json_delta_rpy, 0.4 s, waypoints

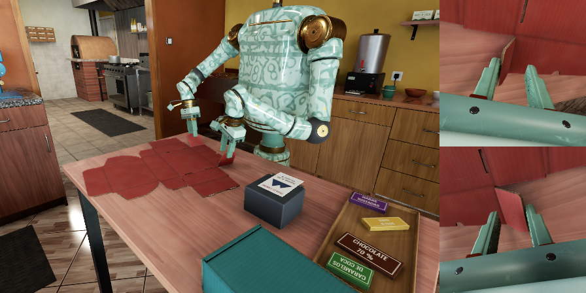R 349 -153 50, -1 27 -96, 2 -96 -27, 35. L 342 125 66, 1 -26 -97, 2 -97 26, 35. Base. Camera 788 832 414, -47 -80 -37, -86 50 2

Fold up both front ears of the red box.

{"right": {"position": {"x": -0.1, "y": 10.6, "z": 10.2}, "rotation": {"roll": 0.1, "pitch": -0.1, "yaw": 0.1}}, "left": {"position": {"x": 1.4, "y": -62.0, "z": -2.8}, "rotation": {"roll": -10.4, "pitch": -0.4, "yaw": 0.4}}, "base": {"forward": -0.1, "left": 0.2, "turn_left": 0.0}}
